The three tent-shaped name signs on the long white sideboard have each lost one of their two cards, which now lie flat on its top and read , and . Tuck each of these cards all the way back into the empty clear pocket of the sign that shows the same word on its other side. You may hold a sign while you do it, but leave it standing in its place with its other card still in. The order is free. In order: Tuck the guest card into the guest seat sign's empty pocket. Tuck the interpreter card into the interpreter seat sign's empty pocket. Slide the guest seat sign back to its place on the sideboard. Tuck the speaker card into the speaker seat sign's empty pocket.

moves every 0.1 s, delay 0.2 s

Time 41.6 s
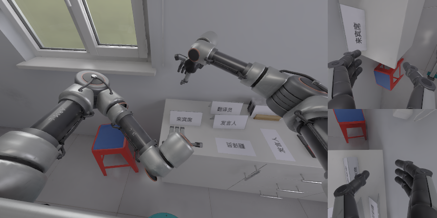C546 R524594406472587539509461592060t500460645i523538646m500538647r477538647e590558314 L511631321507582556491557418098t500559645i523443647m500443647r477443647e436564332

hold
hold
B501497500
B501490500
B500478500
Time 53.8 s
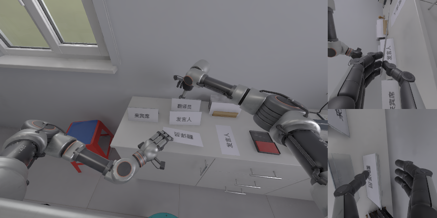C546 R524625409473587540511461592060t500460645i523538646m500538647r477538647e587573313 L500628327568521570488598482000t500507644i523494646m500493645r477494646e383597306

R499515502 L472477536491494502500
L472477535491494502500
R500502500 L472477535492494502500e481465493
L472478535492494503500e483465493
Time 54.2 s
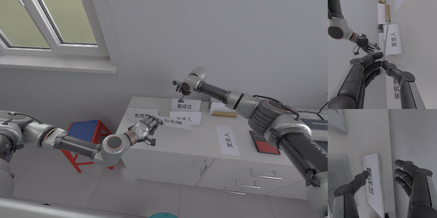C546 R524633410473587540511461592060t500460645i523538646m500538647r477538647e585578313 L487619342561532572488594469000t500507644i523494646m500493645r477494646e372582304

L472478535491494503500e487466493
L473478536491494503500e489466494
L474480537491494503500
L477485539490493503500i500507497m500504499r500507497
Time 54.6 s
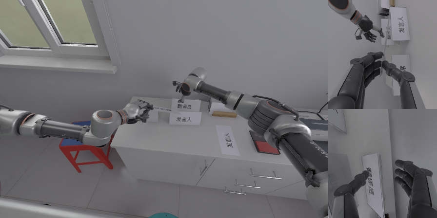C546 R524633410473587541511461591060t500460645i523538646m500538647r477538647e585578313 L475609358553544572488589456000t500507644i523494646m500493645r477494646e364567300

L480491541488492504500
L484498543486492506500e515467516
L486503545486492506500e521465520
L488505546485492506500
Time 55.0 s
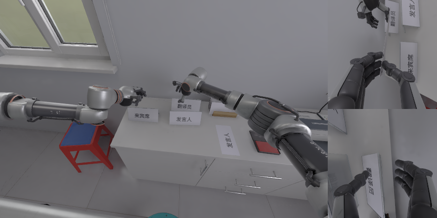C546 R524633410473587541511461591060t500460645i523538646m500538647r477538647e585578313 L465604375544558569489580441000t500507644i523494646m500493646r477494646e363555300

L488505546485492506500e532472524
L489506544486492506500e532483523
L492508539487493506500
L497512529490495505500
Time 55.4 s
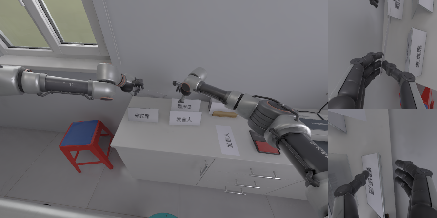C546 R524633410473587541511461591060t500460645i523538646m500538647r477538647e585578313 L459607395531575559490564424000t500507644i523494646m500493646r477494646e374541309

L501514519493496503500
L502515509
L503512502499499501500
L502507500
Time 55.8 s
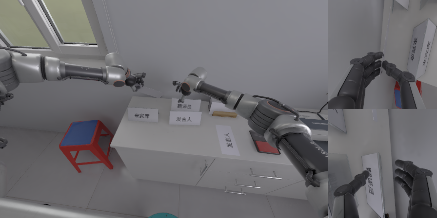C546 R524633410473587540511461591060t500460645i523538646m500538647r477538647e585578313 L458612406524584550493552415000t500507644i523494646m500493646r477494646e386538318

hold
L500501500
hold
hold
hold
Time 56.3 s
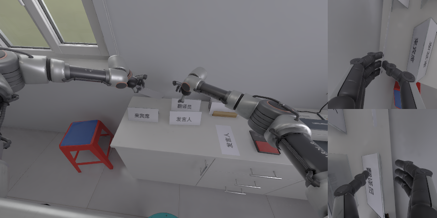C546 R524633410473587541511461591060t500460645i523538646m500538647r477538647e585578313 L458614407523584549493552415000t500507644i523494646m500493646r477494646e388539319

R500504500500499500500t500505500i500495500m500495500r500495500 L501502500
R500507500 L503505501
R499511501500499500500t500505500i500495500m500495500r500495500 L505508502500499500500
R498514501t500505500i500495500m500495500r500495500 L506510503
R498515501500499500500t500505500i500495500m500495500r500495500 L506510503500499500500
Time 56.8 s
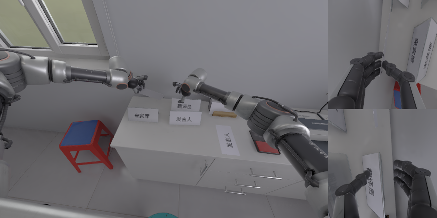C546 R524635410472587540510461592053t500463645i523534646m500534647r477534647e584579313 L459616407523584549493552415000t500507644i523494646m500493646r477494646e388540320

R499514500t500505500i500495500m500495500r500494500 L506511502
R499511500t500505500i500495500m500495500r500494500e497502500 L506511502500499500500
R500509500t500505500i500495500m500494500r500494500 L506509503
R500506500t500505500i500495500m500494500r500494500 L506507502
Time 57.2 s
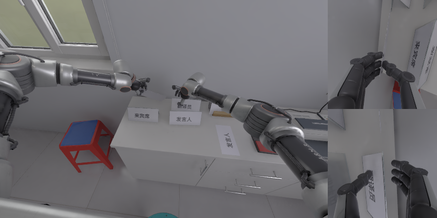C546 R523641410472587540509461592043t500468645i523529646m500529647r477528647e582582313 L462621408522584549494552415000t500507644i523494646m500493646r477494646e391543322

R500503500t500505500i500495500m500494500r500494500 L506506501
R500501500t500505500i500495500m500494500r500494500 L505504501
Rt500505500i500495500m500494500r500494500 L505503501e507497503
Rt500505500i500495500m500494500r500494500 L504502500e505497502
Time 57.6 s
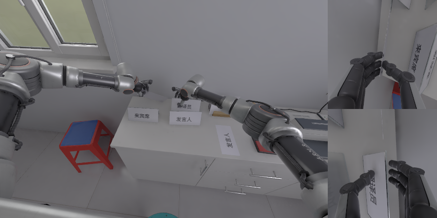C546 R523644410472587540509461592031t500474645i523523646m500522647r477521647e581582313 L464624409522584550495552415000t500507644i523494646m500493646r477494646e394545323

Rt500499500i500495500m500499499r500499499 L503501500e502501501
Rt500503499i500499500m500498499r500497499 L502501500
Rt500508497i500498499m500496498r500495498 L501500501499500500500
Rt500513496i500496498m500493498r500493498
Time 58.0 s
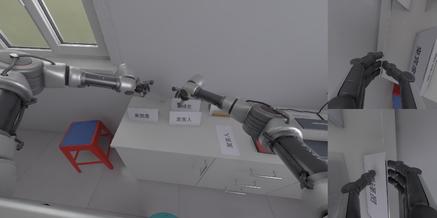C546 R523644410472587540509461592026t500475645i523519647m500519647r477518647e581582313 L466625409522584550495552415000t500507644i523494646m500493646r477494646e396545324

Rt500514496i500494498m500492498r500492498 Lt500491496
Rr500492497
hold
L500500500
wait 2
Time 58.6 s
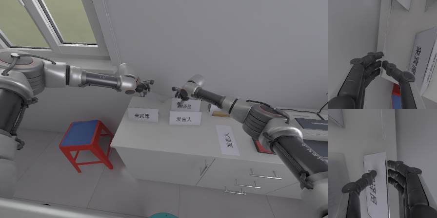C546 R523644410472587540509461592022t500478644i523518646m500518647r477517647e581582313 L466625409522584549495551414000t500507644i523494646m500493646r477494646e396545324

L502500501
L505500502
L506500503499501501500
L506499503499502501500
L506499502
L505500501
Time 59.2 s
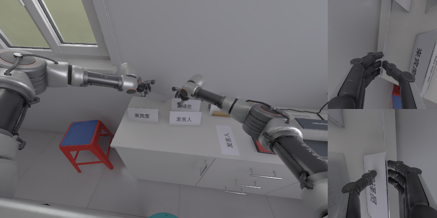C546 R523644410472587540509461592022t500478644i523518646m500518647r477517647e581582313 L468625410522585548494551414000t500507644i523494646m500493646r477494646e398545325

L504501500
L504500500
L503500500
L502500501
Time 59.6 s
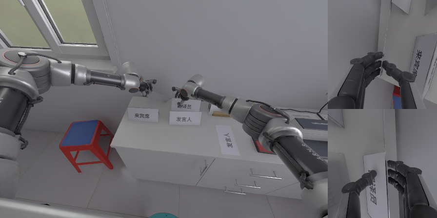C546 R523644410472587540509461592022t500478644i523518646m500518647r477517647e581582313 L470624410522585548493550414000t500507644i523494646m500493646r477494646e400545326

L501500502
L500501503500501499500
L500505504499502496500
L498508504499502494500
